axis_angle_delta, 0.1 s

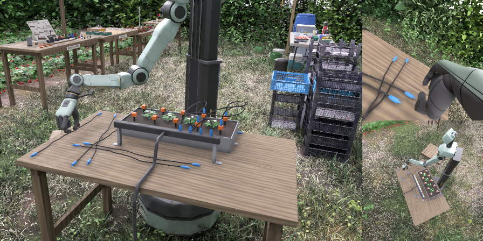R 709 140 837, -7 11 -99, 72 70 3, 10, tips 22 36 128, 23 77 131, 8 53 89, -13 48 80. Base. Camera 903 1667 1507, -43 -82 -38, -89 46 3

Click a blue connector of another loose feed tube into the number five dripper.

position: 0.3 -0.1 -1.5; rotation: -0.61 -0.79 -0.08 6.6; thumb: 0.0 0.0 0.0; index: 0.0 -0.1 0.0; middle: 0.0 0.0 0.0; ring: 0.0 0.0 0.0
base: 0.0 0.0 0.0
